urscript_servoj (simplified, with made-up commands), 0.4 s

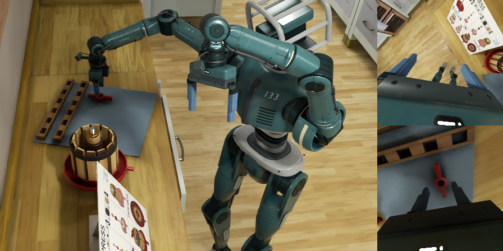R joints 69 92 -84 75 -85 76 30, 333 -647 995, 0 0 -100, -74 -68 0, 55. L joints 153 3 -128 53 -46 111 -139, 459 126 1473, 18 29 -94, 20 -95 -26, 110. Torso joints 502. Base. Camera 1128 751 2239, -51 -54 -67, -76 64 7
right: servoj([1.2118, 1.6017, -1.4712, 1.3046, -1.4921, 1.3206, 0.5210])
right: rq_move(128)
left: servoj([2.6705, 0.0584, -2.2388, 0.9254, -0.8027, 1.9445, -2.4186])
left: rq_move(0)
set_torso([0.502])
set_base([0.000, 0.000, 0.0000])

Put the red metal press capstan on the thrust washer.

right: servoj([1.1998, 1.5987, -1.4808, 1.3022, -1.4872, 1.2996, 0.5119])
left: servoj([2.6702, 0.0575, -2.2388, 0.9245, -0.8027, 1.9448, -2.4188])
set_base([0.000, 0.000, -0.0001])
